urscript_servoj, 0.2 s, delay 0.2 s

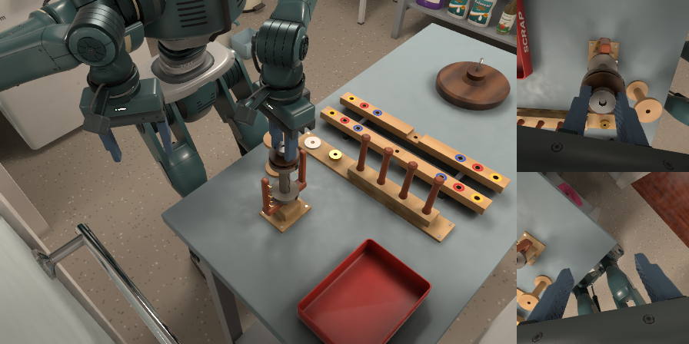R joints 116 82 -95 129 -74 103 -95, 317 -325 250, 1 1 -100, -58 -81 -1, 74. L joints 119 -16 -122 66 -45 71 146, 445 -126 197, 0 0 -100, -99 16 0, 29. Torso joints 400. Base. Camera 820 -498 736, -51 42 -75, 69 73 -6
servoj([2.0277, 1.4225, -1.6608, 2.2448, -1.2900, 1.7987, -1.6662]) # right
rq_move(83) # right
servoj([2.0834, -0.2709, -2.1242, 1.1500, -0.7920, 1.2379, 2.5485]) # left
rq_move(188) # left
set_torso([0.400])
set_base([0.000, 0.000, 0.0000])

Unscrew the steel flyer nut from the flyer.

servoj([2.0639, -0.2596, -2.0942, 1.1502, -0.8325, 1.2547, 2.3706]) # left
rq_move(153) # left
set_base([0.000, 0.000, 0.0001])
